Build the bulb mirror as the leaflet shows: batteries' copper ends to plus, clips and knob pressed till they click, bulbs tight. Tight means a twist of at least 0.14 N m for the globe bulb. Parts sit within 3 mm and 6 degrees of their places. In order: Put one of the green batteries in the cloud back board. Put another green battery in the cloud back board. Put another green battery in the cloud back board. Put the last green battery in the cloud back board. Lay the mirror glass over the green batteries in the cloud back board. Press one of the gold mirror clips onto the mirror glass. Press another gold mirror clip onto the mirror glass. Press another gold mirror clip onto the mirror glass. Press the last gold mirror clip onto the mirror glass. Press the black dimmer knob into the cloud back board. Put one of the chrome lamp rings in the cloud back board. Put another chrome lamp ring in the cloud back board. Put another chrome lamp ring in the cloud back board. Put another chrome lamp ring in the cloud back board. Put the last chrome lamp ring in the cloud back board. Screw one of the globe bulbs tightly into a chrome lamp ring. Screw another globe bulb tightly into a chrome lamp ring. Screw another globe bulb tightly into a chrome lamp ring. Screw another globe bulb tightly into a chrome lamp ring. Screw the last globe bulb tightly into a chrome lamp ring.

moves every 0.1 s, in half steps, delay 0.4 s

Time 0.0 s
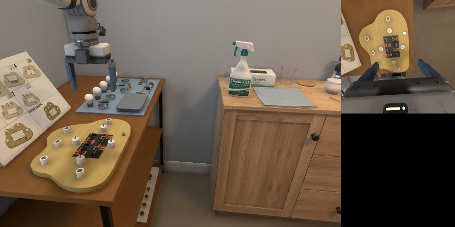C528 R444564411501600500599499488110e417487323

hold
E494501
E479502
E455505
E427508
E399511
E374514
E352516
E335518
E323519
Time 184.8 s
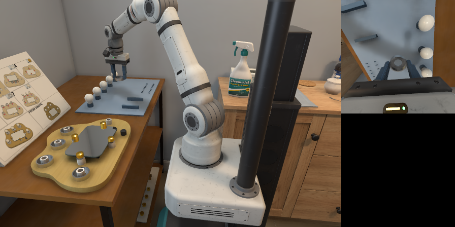C528 R434598534501600508403499524047e491511466

R505500363
R505500363
R506500365497502499500
R506500365
R504500366
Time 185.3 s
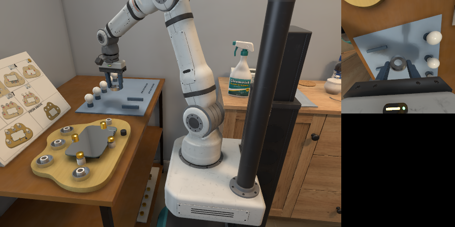C528 R435598500502600507403500525047e500500446

R504500366
R504514386500502500500
R503534410
R500544448
R498544479497500499500
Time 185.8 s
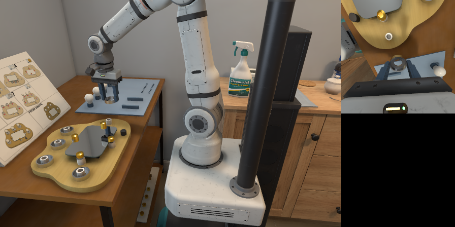C528 R437599465502600507404500526047e511495431

R497528499
R498512501
R500502500
R500500500
hold
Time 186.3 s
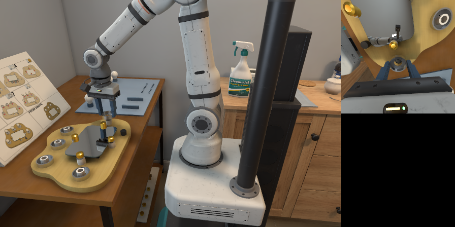C528 R438607450502600507404500527047e512495428

R501500502
R502502506
R502506506
R502512504
R501518502
R501522502
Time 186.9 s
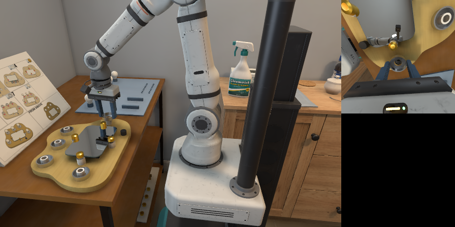C528 R438608450502600507404500527047e511495428

R500526500
R500534500
R500536500
R500536500
hold
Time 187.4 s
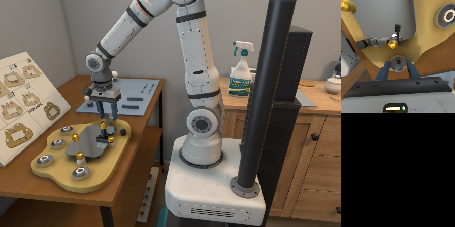C528 R438610450501600507404499527047e509495428

hold
hold
R500500500500500500510
R501498502500500500509
hold
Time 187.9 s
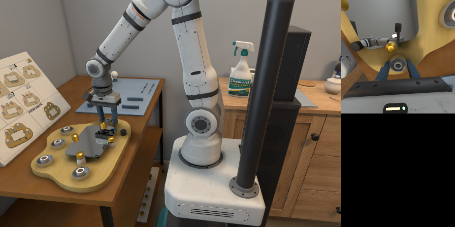C528 R438615451503600507404501527047e507496429

hold
hold
hold
R499478498
R498456501
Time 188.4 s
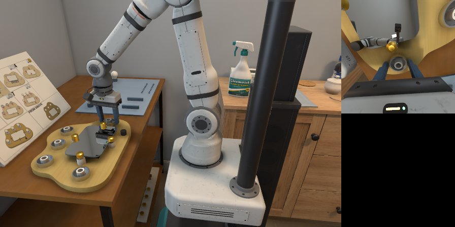C528 R438615451502600507404500527056e506496429

R494426507
R485416521
R460436554498500501500
R439470587496500500500
R423496606494500501500
R422502609
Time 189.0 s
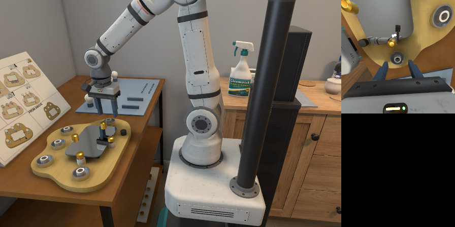C528 R437604452502600507404500527056e511495428

R422504609497500503500
R422504609496500502500
R429504600496500502500
R439504587
R454502565499500503500
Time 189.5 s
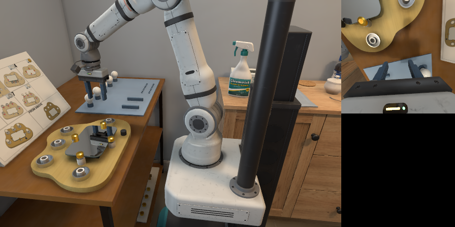C528 R421598474501600503404501527056e500498436

R469502544
R485500521
hold
hold
hold
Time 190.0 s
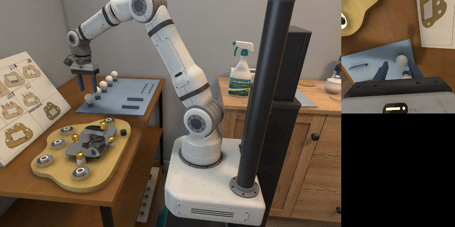C528 R406599495501600500404501527056e482509450

R498516501
R498530501
R501542502
R501540502
R500536500
R500526500
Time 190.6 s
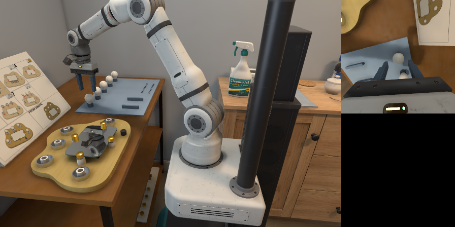C528 R404600497500600500404500527056e480510452

R500514500
hold
R500500500
R502498499500500500460
R502498499500500500460
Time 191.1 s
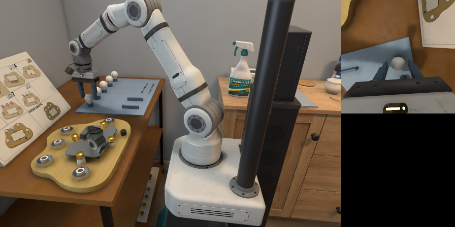C528 R404610497500600500404500527056e478512454

R500500500500500500460
R500500500500500500460
R500500500500500500490
R500500500500500500490
R500500500500500500490
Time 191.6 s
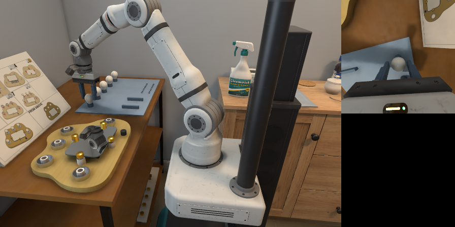C528 R404610497500600500404500527044e478512454

R500500500500500500490
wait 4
R500480500
R499458498
R501426497500498500500
R508410488500492500500
R529420460498468501500
R553446425498442501500
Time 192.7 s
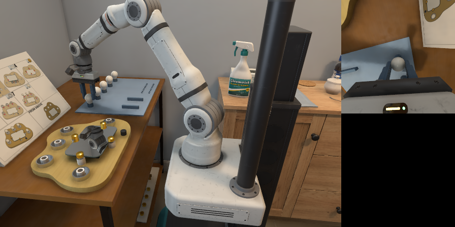C528 R404609497500600500404500527037e478512454

R568476404500424500500
R573490395500418500500
R576500392500416500500
R576500392500416500500
R577500394500416500500
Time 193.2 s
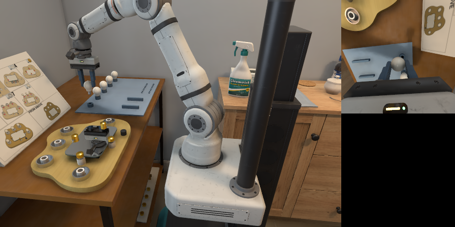C528 R410591490500600500400500507038e488505446

R572504398497420499500
R558524417497434499500
R540544442497454499500
R521550472500476500500
R509542490500492500500
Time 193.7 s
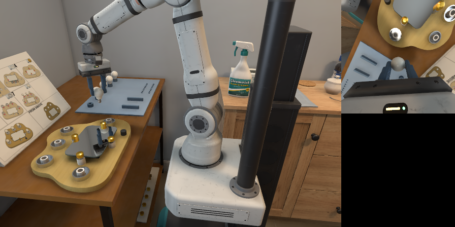C528 R428590463500600501421500438038e509495431

R501524497
hold
hold
hold
hold
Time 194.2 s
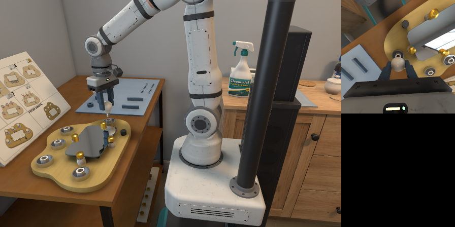C528 R438599450500600500448500415037e516494427

R501508502
R501518502
R500524500
R500522500
hold
R502506499
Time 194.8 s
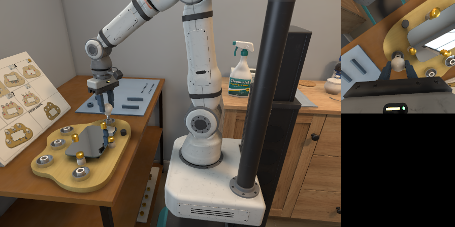C528 R438601450500600500448500415037e515494428

hold
hold
R502504499500548500500
R502504499499598498500
R502504499497626499500
R502504499499628498500
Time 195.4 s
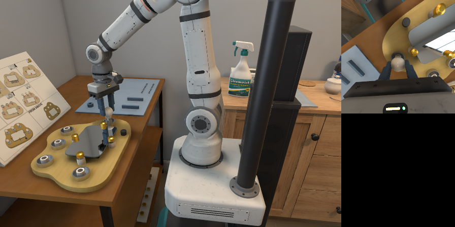C528 R437604450500600500448500415037e513495428

R502504499499630498500
R502504499499630498500
R502504499499630498500
R499504498499628498500
R499504498499628498500
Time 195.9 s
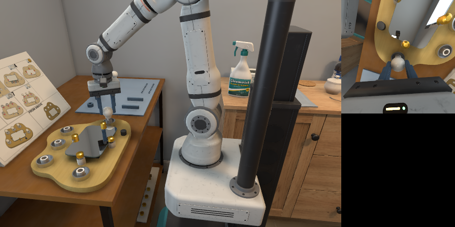C528 R438604450500600500404500474037e513495428

R499504498499628498500
R499504498497628499500
R499504498497630499500
R499504498497630499500
R498504501497628499500
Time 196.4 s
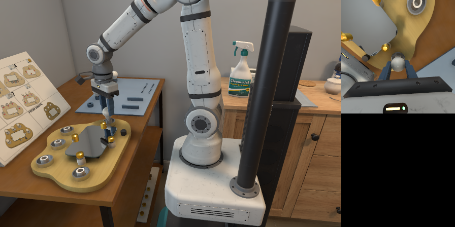C528 R438604450500600501434499575037e514495428

R498504501497628499500
R498504501497630499500
R498504501498630501500
R498504501500628500500
R499504503500628500500
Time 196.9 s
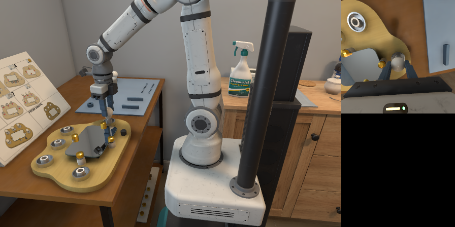C528 R438604450500600501538499593037e514495428

R499504503500630500500
R499504503500630500500
R501504502499628498500
R501504502499628498500
R501504502499630498500
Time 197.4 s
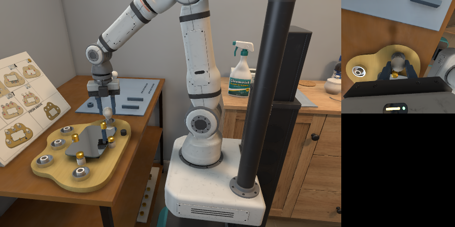C528 R438604450500600500600500507037e513495428

R501504502499630498500
R501504502499620498500
R503502501499580498500
hold
hold
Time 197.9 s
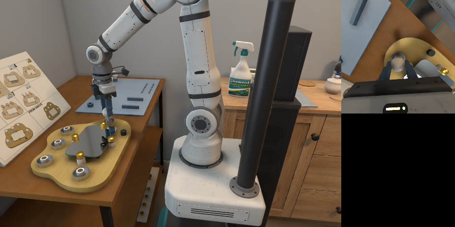C528 R437605450500600500550500413037e513495428

hold
R500500500500500500500
hold
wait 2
R502502499499452498510
R502502499499402498509
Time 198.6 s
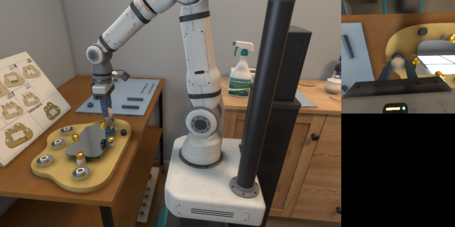C528 R437605450500600501495501400037e513495428

R502504499498374501500
R500504500498372501500
R500502500500372500500
R500500500501372502500
R500500500499372503500
R501500502500372500500
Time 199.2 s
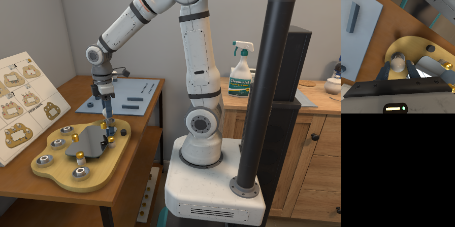C528 R438605450500600500557500418046e513495428

R500500500500372500500
R500500500500372500500
R500500500501372502500
R500500500501372502500
R500500500500372500500
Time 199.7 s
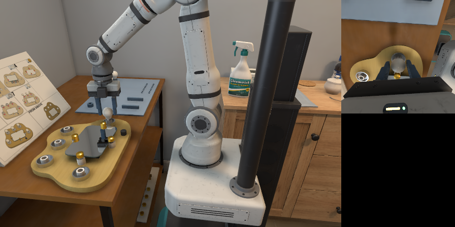C528 R438605450500600500599500515046e513495428

R500500500500372500500
R500500500500372500500
R500498500500372500500
R500498500500372500500
R500500500501372502500
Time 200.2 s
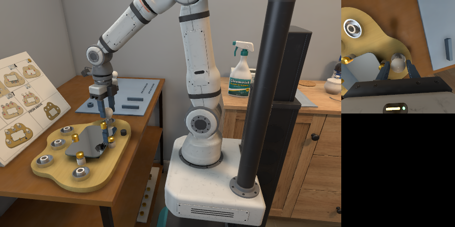C528 R438605450500600500529500596046e513495428

R500500500499372503500
R500500500501372502500
R500500500500372500500
R500500500500372500500
R500500500500372500500
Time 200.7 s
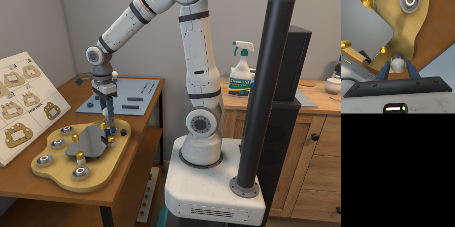C528 R438605450500600500427500568046e513495428

R500500500501388502484
R500500500501472502500
R500500500500564500500
R500500500499616498500
R500500500499628498500
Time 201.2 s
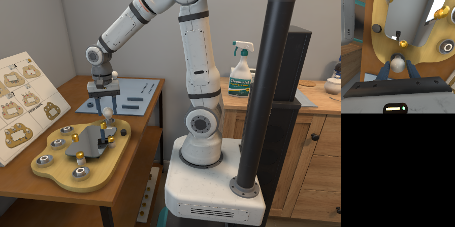C528 R438605450500600500407500464046e512495428

R500500500499630498500
R499500498499630498500
R499500498499628498500
R500500500499628498500
R498500501499628498500
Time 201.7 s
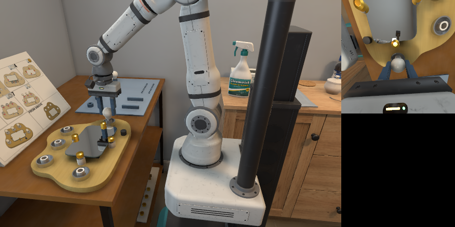C528 R438606450500600500404500527038e513495428

R498500501497628499500
R498500501497628499500
R498500501497628499500
R498500501497628499500
R498500501498628501500
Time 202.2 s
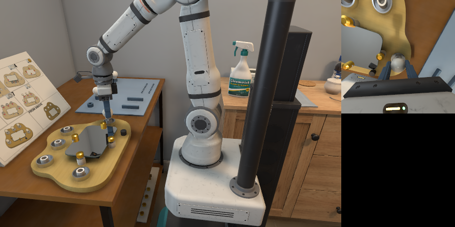C528 R438606450500600501482499598038e513495428

R498500501500628500500
R498500501500628500500
R498500501500628500500
R498500501500628500500
R498500501500628500500
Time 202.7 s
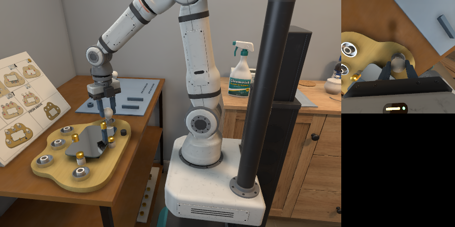C528 R438606450500600500581499559038e512495428

R498500501500628500500
R500500500500628500500
R500500500499628498500
R500500500499628498500
R500500500499620498500
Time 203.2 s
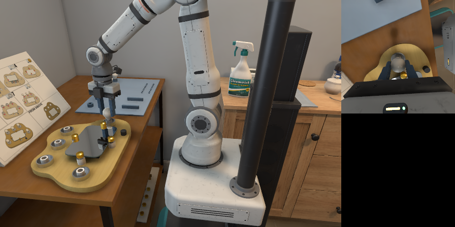C528 R438606450500600500588500453038e512495428

R500500500499580498500
hold
hold
hold
R500500500498450501510
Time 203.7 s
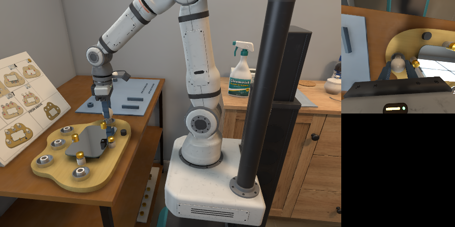C528 R438606450500600500501500400038e512495428

R500500500498400501508
R500500500498374501500
R500500500498374501500
R500500500501372502500
R500500500501372502500
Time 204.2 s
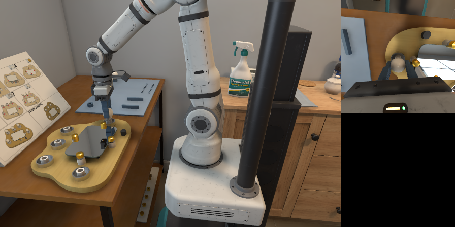C528 R438606450500600500516500401038e512495428

R500500500500372500500
R500500500500372500500
R500500500500372500500
R500498500498372501500
R500498500498372501500
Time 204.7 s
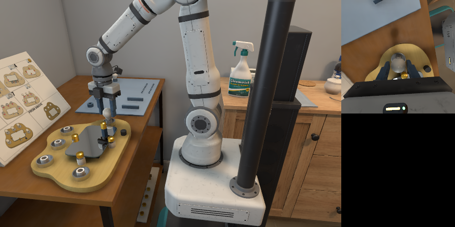C528 R438606450500600500596500471046e512495428

R500500500500372500500
R500500500501372502500
R500500500501372502500
R500500500501372502500
R500500500500372500500
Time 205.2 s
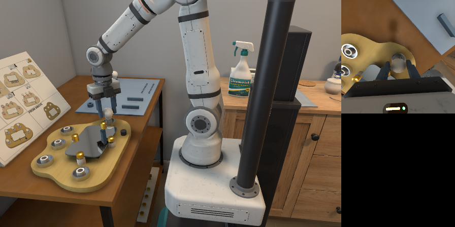C528 R438606450500600500568500573046e512495428

R500500500500372500500
R500500500500372500500
R502500499501372502500
R500500500501372502500
R500498500501372502500
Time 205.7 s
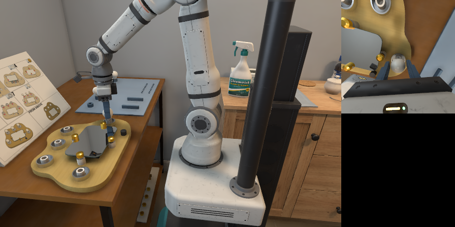C528 R437606450500600500463500593046e512495428

R500498500500372500500
R500500500500372500500
R500500500500388500484
R500500500500472500500
R500500500500564500500
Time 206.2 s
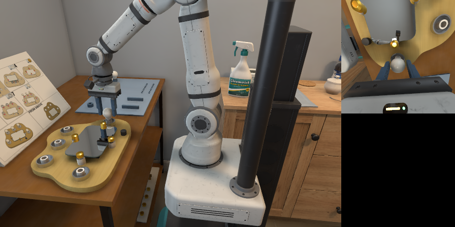C528 R438606450500600500400500507046e512495428

R500500500500616500500
R500500500500628500500
R500500500500630500500
R500500500500630500500
R498500501499628498492
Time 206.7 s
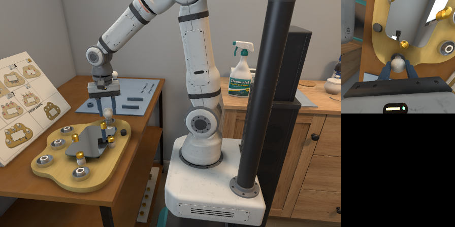C528 R438606450500600500402500482038e512495428

R498500501499628498500
R500500500499628498500
R498500501499628498500
R498500501499628498500
R498500501499628498500
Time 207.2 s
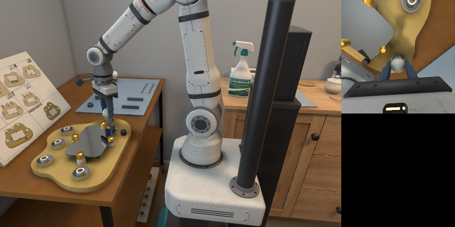C528 R438606450500600500442500581038e512495428

R498500501500628500500
R498500501500628500500
R498500501500628500500
R498500501500628500500
R498500501500628500500
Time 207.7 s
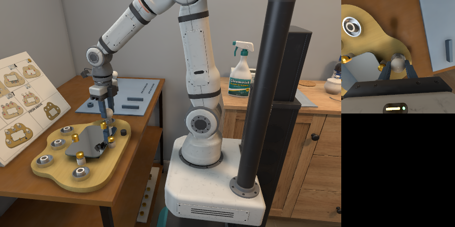C528 R438606450500600500547499588038e512495428

R500500500499628498500
R500500500499628498500
R500500500499628498500
R500500500499628498500
R500500500499628498500
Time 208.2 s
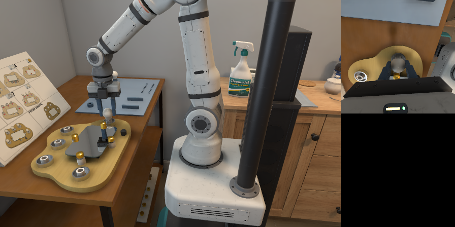C528 R438606450500600500600500496038e512495428

R500500500499628498500
R500500500499620498500
R500500500497580499500
hold
hold
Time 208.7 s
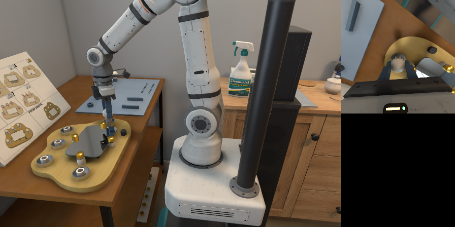C528 R438607450500600501540501408038e512495428

hold
R500500500498454501510
R500500500498406501508
R500500500498380501500
R500500500498378501500
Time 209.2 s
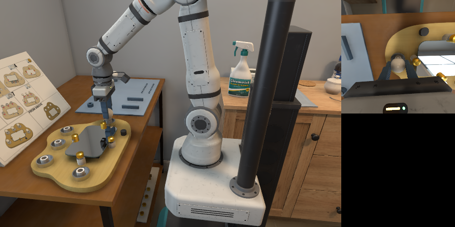C528 R438607450500600501495501400038e512495428

R500500500500378500500
R500500500500378500500
R500500500500378500500
R500500500500378500500
R500500500500378500500
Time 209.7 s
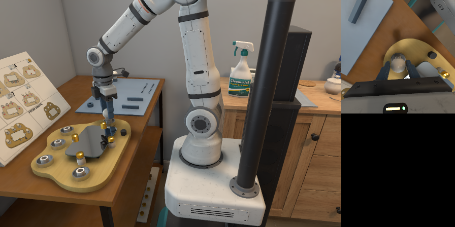C528 R438607450500600500571500429046e512495429

R500500500498378501500
R500498500498378501500
R500498500501378502500
R500500500501378502500
R500500500501378502500
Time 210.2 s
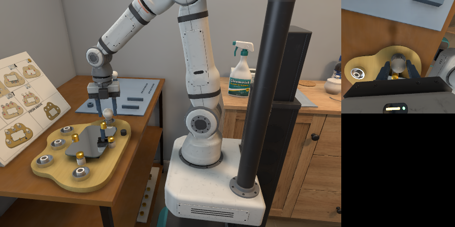C528 R438607450500600500596500528046e512495429

R500500500500378500500
R500500500500378500500
R500500500500378500500
R500500500501394502484
R500500500500474500500
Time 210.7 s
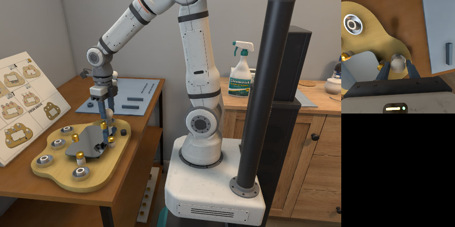C528 R437607450500600500522500598046e512495429

R500500500500564500500
R500500500500616500500
R500500500500628500500
R500500500499630498500
R500500500499630498500
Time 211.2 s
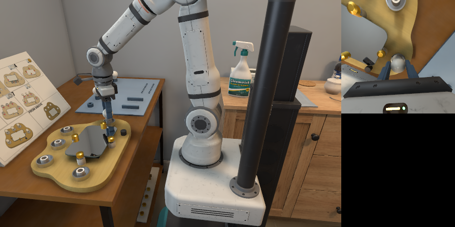C528 R438607450500600500458500591039e512495429

R500500500499628498500
R500500500500628500500
R500500500499628498500
R500500500499624498500
R500500500499602498500
